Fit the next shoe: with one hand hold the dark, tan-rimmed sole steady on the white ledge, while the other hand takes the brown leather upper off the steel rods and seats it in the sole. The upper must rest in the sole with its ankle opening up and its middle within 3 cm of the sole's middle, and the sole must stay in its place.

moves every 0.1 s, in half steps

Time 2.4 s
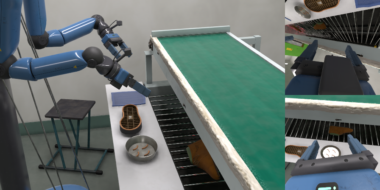C524 R496640564574565520537487408094e373608555 L473643678560564451549520585094e377611656

hold
R500502500 L500502500
R500512500e500512500 L500512500e500512500
R500522500e500524500 L500522500e500524500
R500532500e500534500 L500532500e500534500
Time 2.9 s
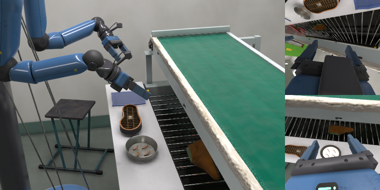C524 R496644564574565520537487408094e373611555 L473646678560564451549520585094e377614656

R500542500e500538500 L500542500e500538500
R500552500e498540500 L500550500e500540500
R500546500e498540500 L500544500e500540500
R500538500e500540500 L500540500e500540500
R500536500e500540500 L500538500e500540500
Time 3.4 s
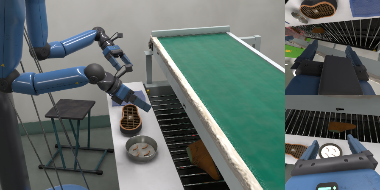C524 R497656564574565520537487408094e373621555 L473659678560564451549520585094e377625656

R500538500e500540500 L500538500e500540500
R500540500e500540500 L500540500e500540500
R500538500e500540500 L500538500e500540500
R500538500e500540500 L500538500e500540500
R500540500e500540500 L498540500e500540500
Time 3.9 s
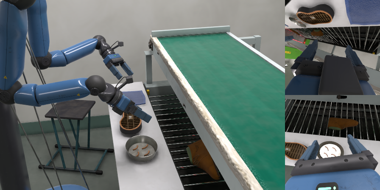C524 R497668564574565520537487408094e373633555 L473670678560564451549520585094e377636657

R500540500e500540500 L498540500e500540500
R500538500e500540500 L500538498e500540500
R500536500e500540500 L500538498e500540500
R500538500e500540500 L500538500e500540500
R500540500e498540500 L500540500e500540500
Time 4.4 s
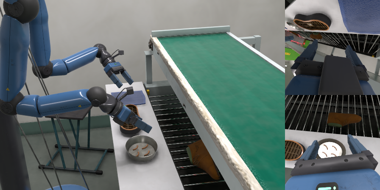C524 R497679564574565520537487408094e373644555 L473681678560564451549520585094e376647656

R498540500e498540500 L500540500e500540500
R498538500e498540500 L500538500e500540500
R500532500e500540500 L500530500e500540500
R500520498e502534500 L500520500e500534500
R500508498
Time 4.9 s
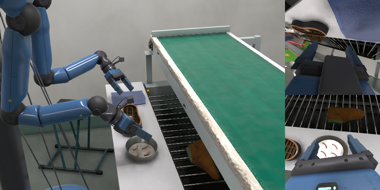C524 R496687564574565520537487408094e373655555 L473690678560564451549520585094e377658656

R500502500
hold
hold
R502500500496496499500 L500502500505506497500
R506500500491492498500 L500502498512516491500
